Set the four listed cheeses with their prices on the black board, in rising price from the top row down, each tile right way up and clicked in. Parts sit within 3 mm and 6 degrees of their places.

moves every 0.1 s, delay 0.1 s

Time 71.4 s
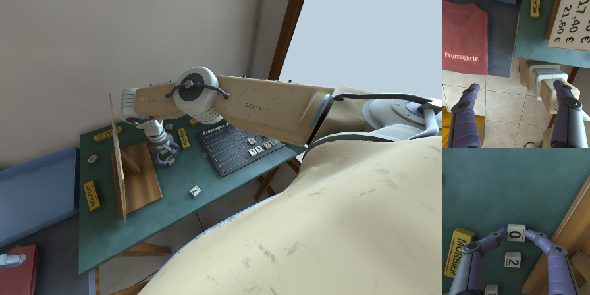C554 R446638336500600499430499429029t500478646i500523647e493547316 L402576236500600500577500564126t500575646i500426647e389493185 E460554

R503497499t500529486i500458476
R503489499t500532483i500455472
R505480500500499500500t500532483
R514475504500496500500
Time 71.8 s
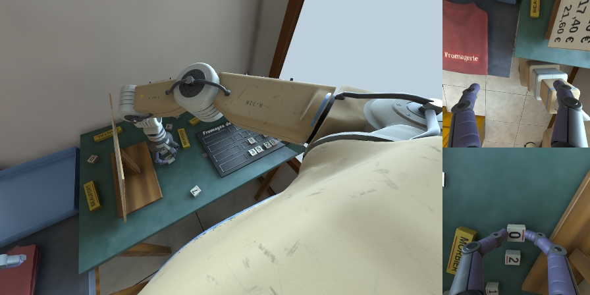C554 R446634336500600499430500429025t500479645i500521646e495544318 L402576236500600500577500564126t500575646i500426647e389493185 E460554

R526474509500492500500i500455473
R540479515499487500500t500531484
R551485521499483500500
R558489524499480500500
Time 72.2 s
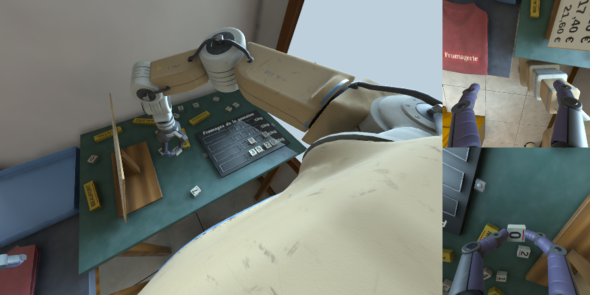C554 R459626341499600500441499419025t500479645i500521646e506536331 L402576236500600500577500564126t500575646i500426647e389493185 E460554

R561492525500479499500e553485531
R562495526500479499500e550486522
R562497526499478499500
R563498527499478499500
